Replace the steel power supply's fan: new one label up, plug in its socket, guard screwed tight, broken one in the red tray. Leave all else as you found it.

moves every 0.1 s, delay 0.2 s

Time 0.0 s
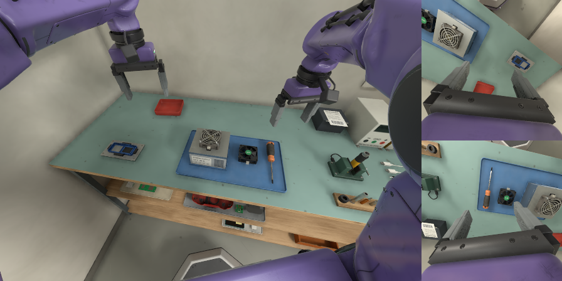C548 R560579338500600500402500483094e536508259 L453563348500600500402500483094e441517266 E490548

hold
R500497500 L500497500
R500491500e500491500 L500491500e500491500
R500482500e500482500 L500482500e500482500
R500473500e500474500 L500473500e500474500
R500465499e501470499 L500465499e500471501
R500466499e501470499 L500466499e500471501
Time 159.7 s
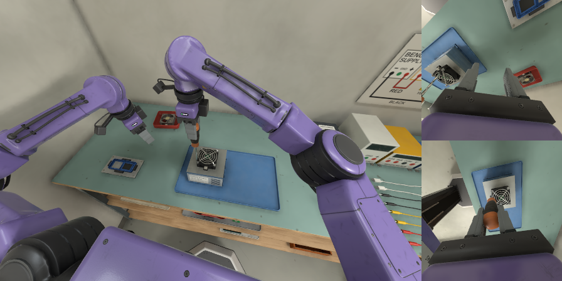C550 R486590330500600499514501599028e554562288 L438611346516598513436500577056e374573277 E516550

hold
R500503500
R500506500500504500500
R500507500500524500500
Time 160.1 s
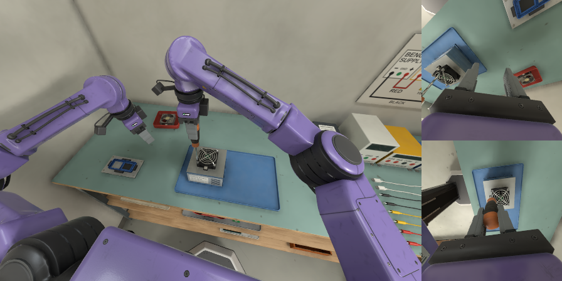C550 R487590330500600499511501599028e554562288 L438611346516598513436500577056e374573277 E516550

R500504499500549500500
R500502499500569500500e508476495
R500502499500580500500
R500502500499583500500e505473493
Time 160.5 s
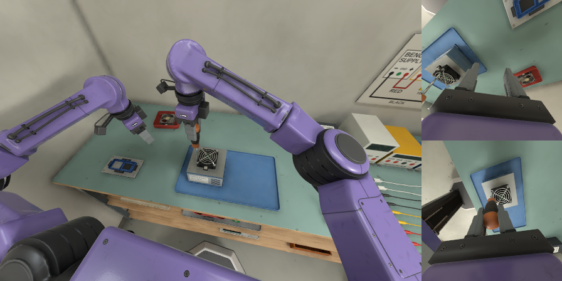C550 R486591330500600499547501588028e555559288 L438611346516598513436500577056e374573277 E516550

R500502500499585500500
R500502500499585500500
R499502499499585500500e499472489
R499502499499585500500
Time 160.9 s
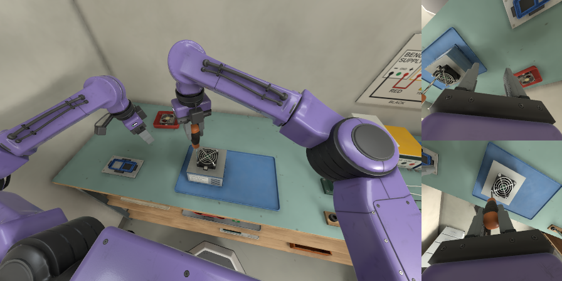C550 R487591330499600500598501520028e557550285 L438611346516598513436500577056e374573277 E516550

R499502500499585500500
R499502500499585500500e492473486
R499502500499585500500
R499502500499585500500
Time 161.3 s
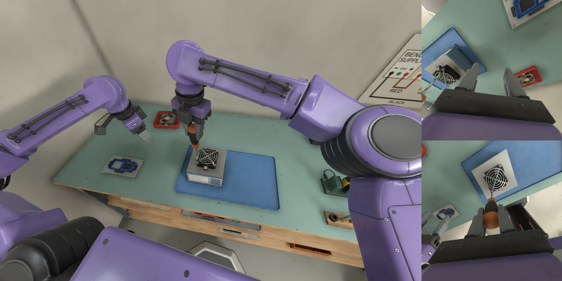C550 R486591330499600500577501436028e555541281 L438611346516598513436500577056e374573277 E516550

R499502500499585500500e486477484
R499502500499585499500
R499502500499585499500e485484486
R500502500499585499500e490491492
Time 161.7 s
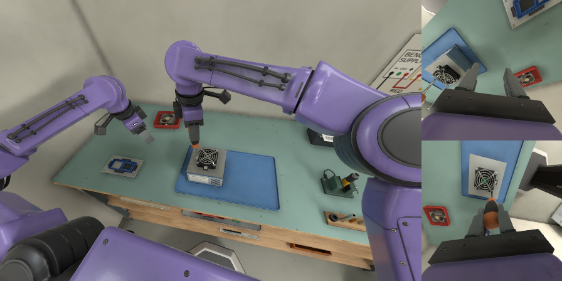C550 R486591330499600501498501400028e552533276 L438611346516598513436500577056e374573277 E516550

R500502500499585499500e496499498
R500502500499585500500e498502501
R500502500499584500500e499504502
R500502500499584500500e499503502
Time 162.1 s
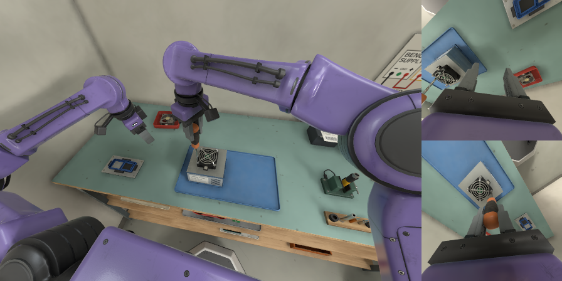C550 R486591330500600501421500439028e549531274 L438611346516598513436500577056e374573277 E516550

R500501499499580500500e499502501
R500498499499560500500e500502501
R500495499500532500500
R499494499500491500500e507508507
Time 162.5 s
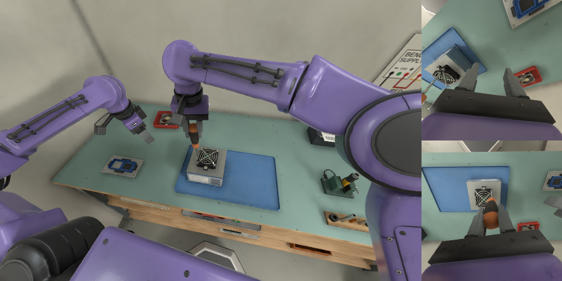C550 R486591330500600500402500518028e549532274 L438611346516598513436500577056e374573277 E516550

R499495499500456500500e511514512
R500498499500432500500e514520516
R501499500500421500500
R501500500500417500500
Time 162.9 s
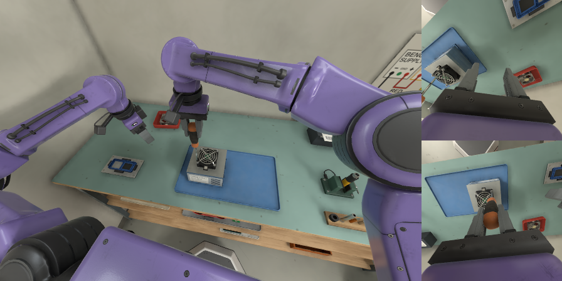C550 R486590330501600501400501494028e551535277 L438611346516598513436500577056e374573277 E516550

R500500500500416500500
R500500499500415500500e510523513
R500500499500415500500
R501500499500415500500e507529514
